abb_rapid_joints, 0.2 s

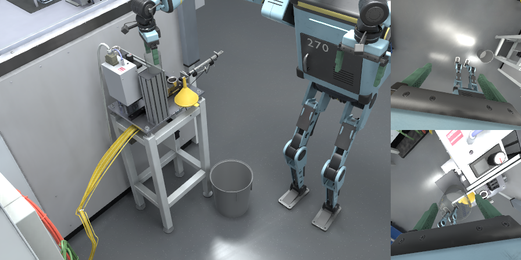R joints -40 133 37 54 -56 84 -163, 550 -532 1118, 0 1 -100, -38 -92 -1, 88. L joints 149 47 -101 105 -56 103 -121, 391 233 1268, 0 0 -100, 0 -100 0, 110. Torso joints 482. Camera 1387 599 1986, -49 -54 -68, -69 72 -8
T_ROB_R: MoveAbsJ [-39.7,133.3,37.3,54.2,-55.8,84.0,-162.7], vmax, fine, tool0;
T_ROB_R: g_MoveTo 88.0;
T_ROB_L: MoveAbsJ [149.0,46.7,-100.6,104.6,-56.0,103.0,-120.8], vmax, fine, tool0;
T_ROB_L: g_MoveTo 110.0;
Set_torso [482.1];

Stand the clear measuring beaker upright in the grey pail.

T_ROB_R: MoveAbsJ [-40.1,133.1,37.3,54.6,-55.8,83.3,-162.6], vmax, fine, tool0;
T_ROB_R: g_MoveTo 87.4;
